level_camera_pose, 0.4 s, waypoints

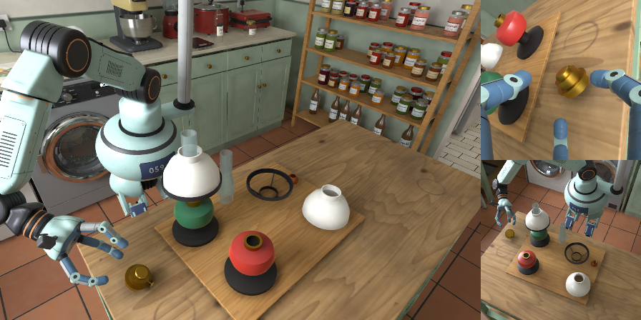R -255 559 407, 88 45 -14, -47 86 -22, 73, tips 0 -45 146, 39 22 147, -39 22 146. Base. Camera 633, 2 58 82, 100 -4 0
R436640352588545486453586478073t500500500i500500500m500500500 B500500500

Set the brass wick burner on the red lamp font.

R439642350593535491465594503073
